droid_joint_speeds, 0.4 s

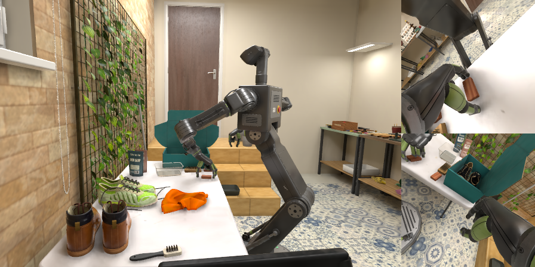R joints 109 99 -141 131 70 -31 1, 301 -294 136, -5 8 -100, 82 58 0, 14, tips 15 26 124, 15 68 125, 6 43 74, -10 40 66, -22 39 60. L joints 54 39 -91 96 97 -75 -104, 289 135 16, 0 -1 -100, 91 42 0, 81, tips 15 2 124, 23 -95 125, 6 -95 125, -10 -40 66, -21 -40 59. Torso joints 452. Base. Camera -436 1381 467, 52 -84 -13, -85 -53 2

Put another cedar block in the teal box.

[0.00, 0.00, 0.00, 0.00, 0.00, 0.00, 0.00, 0.85, 0.000, 0.000, 0.000, 0.000, 0.000, 0.000, 0.000, 0.000, 0.000, 0.000, 0.000, 0.000, 0.000, 0.000, 0.000, 0.00, 0.00, 0.00, 0.00, 0.00, 0.00, 0.00, 0.29, -0.001, -0.018, 0.000, 0.000, 0.022, 0.000, 0.000, 0.018, 0.000, 0.000, 0.000, 0.000, 0.000, 0.000, 0.000, 0.000, 0.000, 0.000, 0.000]
